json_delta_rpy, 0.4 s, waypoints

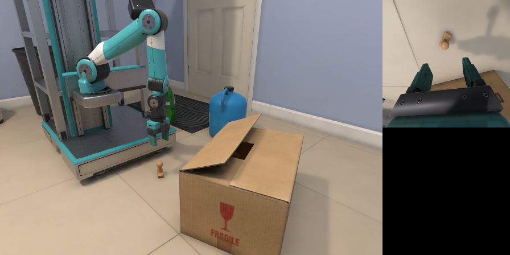R 471 67 189, 0 0 -100, -17 98 0, 65. Camera 1333 -479 674, -70 60 -39, 65 76 0

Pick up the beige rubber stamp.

{"arm": {"position": {"x": -0.8, "y": -3.4, "z": -82.7}}}
